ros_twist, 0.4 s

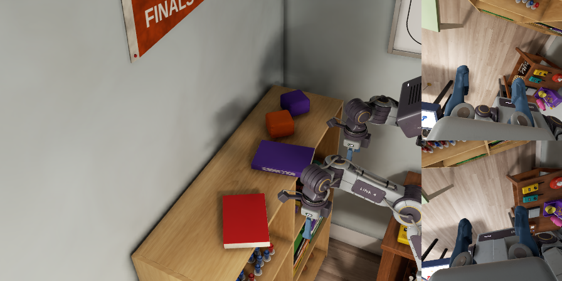R 367 -30 197, 0 0 -100, 0 -100 0, 72. L 384 264 177, 0 0 -100, 0 -100 0, 72. Base. Camera 121 1074 1189, 45 -63 -63, -85 -51 -10

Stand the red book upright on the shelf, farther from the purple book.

right_twist: {linear: {x: 0.000, y: 0.000, z: 0.000}, angular: {x: 0.00, y: 0.00, z: 0.00}}
right_gripper: {position: 0.072}
left_twist: {linear: {x: 0.000, y: 0.000, z: 0.000}, angular: {x: 0.00, y: 0.00, z: 0.00}}
left_gripper: {position: 0.072}
cmd_vel: {linear: {x: 0.131, y: 0.067}, angular: {z: 0.000}}
